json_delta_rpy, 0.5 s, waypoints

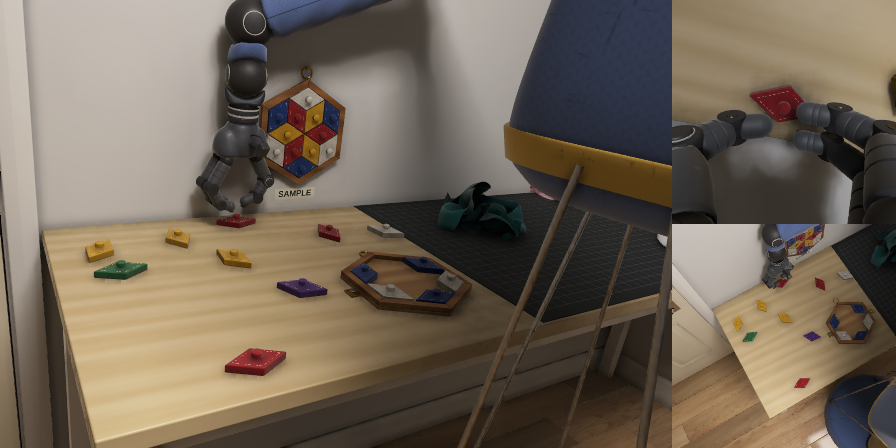R 819 -72 838, 4 -1 -100, 13 99 0, 20, tips 0 -22 159, 15 21 160, -15 20 160. Base. Camera -49 601 1216, 62 -71 -34, -72 -69 12

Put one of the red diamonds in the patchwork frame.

{"arm": {"position": {"x": 0.6, "y": 0.1, "z": -23.3}, "rotation": {"roll": 0.0, "pitch": 0.1, "yaw": -0.5}, "grip": 0.03, "thumb": {"thumb_x": 0.0, "thumb_y": 7.7, "thumb_z": 0.0}, "index": {"index_x": 0.0, "index_y": -8.6, "index_z": 0.0}, "middle": {"middle_x": 0.0, "middle_y": -8.6, "middle_z": 0.0}}}
